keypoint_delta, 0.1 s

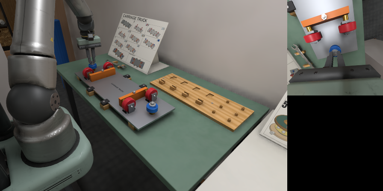R -278 363 901, 0 100 0, -87 0 -49, 12. Base. Camera 423, 1 55 84, 100 -1 0

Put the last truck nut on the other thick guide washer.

R501501499512500508486500493
